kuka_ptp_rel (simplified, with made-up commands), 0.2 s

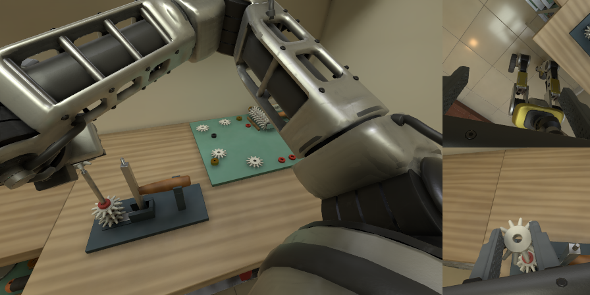R joints 119 18 -101 121 -114 96 114, 448 -52 1077, 76 -18 -62, -23 -97 0, 32. L joints -21 147 56 75 140 -115 36, 365 233 1301, 0 0 -100, 0 -100 0, 110. Torso joints 382. Base. Head -46 37. Camera 101 -62 1270, 56 -57 -60, -72 -70 0

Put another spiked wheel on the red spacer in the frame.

R: PTP_REL {A1 -1.10, A2 -0.29, A3 -1.00, A4 0.34, A5 -1.41, A6 -0.24, A7 1.04}
R: GRIP(25.9)
